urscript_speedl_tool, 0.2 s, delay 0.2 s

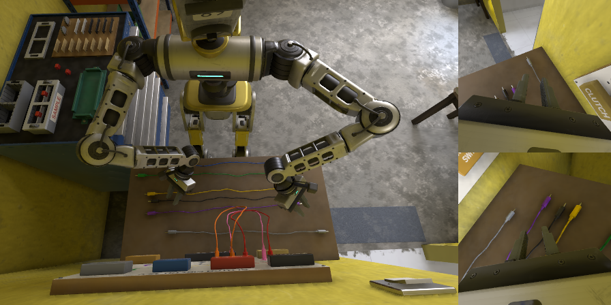R -221 894 149, -40 70 -59, -74 14 66, 30. L 251 781 96, 56 71 -44, -61 -2 -79, 25. Base. Camera 952, 0 93 36, 100 0 0

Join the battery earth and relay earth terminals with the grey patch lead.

speedl(in_tool([0.064, -0.125, 0.045, -0.56, 0.06, 0.36]), a=5) # right
rq_move(187) # right
speedl(in_tool([0.011, 0.013, 0.181, 0.40, 0.01, -0.40]), a=5) # left
rq_move(197) # left
set_base([0.000, 0.000, 0.00])
